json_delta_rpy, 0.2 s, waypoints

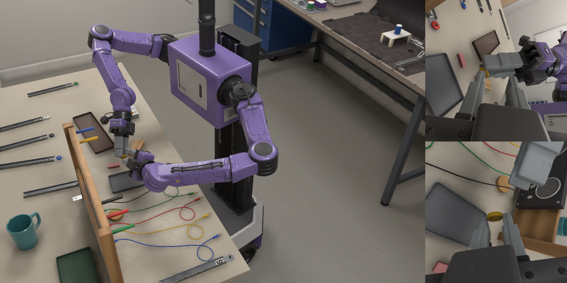R 501 70 141, 46 56 -69, 65 32 69, 21. L 501 136 176, -1 -97 -26, -55 -21 81, 32. Base. Camera 962 1199 1169, -47 -61 -64, -79 62 0

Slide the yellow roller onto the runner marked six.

{"right": {"position": {"x": -12.0, "y": -22.9, "z": 19.9}, "rotation": {"roll": 14.9, "pitch": 8.8, "yaw": -1.1}, "grip": 0.13}, "left": {"position": {"x": 0.0, "y": -30.3, "z": 10.3}, "rotation": {"roll": -12.6, "pitch": 0.1, "yaw": 0.5}}}
